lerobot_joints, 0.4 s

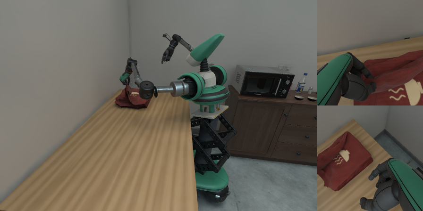R joints 128 27 -70 92 104 -97 114, 462 36 1166, -22 64 -73, 76 -36 -54, 27, tips 15 18 124, 15 76 125, 6 43 74, -10 40 66, -21 39 59. L joints 96 63 -62 93 71 -90 84, 610 325 980, 7 -45 -89, -64 -71 30, 0, tips 15 -40 123, 16 -56 124, 6 -45 63, -10 -43 56, -22 -41 51. Torso joints 161. Base. Camera -498 1199 1434, 59 -69 -42, -75 -66 4
{"right_j1.pos": 128.0, "right_j2.pos": 27.1, "right_j3.pos": -69.9, "right_j4.pos": 92.2, "right_j5.pos": 104.4, "right_j6.pos": -96.7, "right_j7.pos": 114.2, "right_grip.pos": 28, "right_thumb_x.pos": 14.8, "right_thumb_y.pos": 17.7, "right_thumb_z.pos": 124.1, "right_index_x.pos": 15.2, "right_index_y.pos": 76.5, "right_index_z.pos": 125.4, "right_middle_x.pos": 6.4, "right_middle_y.pos": 43.3, "right_middle_z.pos": 74.0, "right_ring_x.pos": -10.1, "right_ring_y.pos": 40.2, "right_ring_z.pos": 65.6, "right_little_x.pos": -21.3, "right_little_y.pos": 38.7, "right_little_z.pos": 59.4, "left_j1.pos": 96.0, "left_j2.pos": 62.5, "left_j3.pos": -62.3, "left_j4.pos": 92.8, "left_j5.pos": 71.4, "left_j6.pos": -89.6, "left_j7.pos": 83.5, "left_grip.pos": 0, "left_thumb_x.pos": 15.2, "left_thumb_y.pos": -40.2, "left_thumb_z.pos": 122.7, "left_index_x.pos": 16.2, "left_index_y.pos": -56.1, "left_index_z.pos": 123.9, "left_middle_x.pos": 6.2, "left_middle_y.pos": -44.5, "left_middle_z.pos": 63.1, "left_ring_x.pos": -9.9, "left_ring_y.pos": -43.2, "left_ring_z.pos": 55.9, "left_little_x.pos": -21.7, "left_little_y.pos": -41.5, "left_little_z.pos": 50.9, "t1.pos": 161.2, "forward.pos": 0.0, "left.pos": 0.0, "turn_left.pos": 0.0}

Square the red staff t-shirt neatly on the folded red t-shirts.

{"right_j1.pos": 128.0, "right_j2.pos": 27.2, "right_j3.pos": -69.9, "right_j4.pos": 92.2, "right_j5.pos": 104.4, "right_j6.pos": -96.7, "right_j7.pos": 114.1, "right_grip.pos": 28, "right_thumb_x.pos": 14.9, "right_thumb_y.pos": 17.6, "right_thumb_z.pos": 124.1, "right_index_x.pos": 15.2, "right_index_y.pos": 76.5, "right_index_z.pos": 125.4, "right_middle_x.pos": 6.3, "right_middle_y.pos": 43.3, "right_middle_z.pos": 73.8, "right_ring_x.pos": -9.7, "right_ring_y.pos": 40.1, "right_ring_z.pos": 65.3, "right_little_x.pos": -20.9, "right_little_y.pos": 38.7, "right_little_z.pos": 59.4, "left_j1.pos": 95.1, "left_j2.pos": 61.1, "left_j3.pos": -61.5, "left_j4.pos": 83.0, "left_j5.pos": 73.4, "left_j6.pos": -87.2, "left_j7.pos": 74.7, "left_grip.pos": 0, "left_thumb_x.pos": 16.5, "left_thumb_y.pos": -51.7, "left_thumb_z.pos": 118.3, "left_index_x.pos": 18.5, "left_index_y.pos": -44.8, "left_index_z.pos": 119.7, "left_middle_x.pos": 6.1, "left_middle_y.pos": -44.6, "left_middle_z.pos": 63.0, "left_ring_x.pos": -10.3, "left_ring_y.pos": -42.8, "left_ring_z.pos": 55.4, "left_little_x.pos": -21.3, "left_little_y.pos": -41.5, "left_little_z.pos": 50.9, "t1.pos": 161.2, "forward.pos": 0.1, "left.pos": 0.0, "turn_left.pos": 0.0}
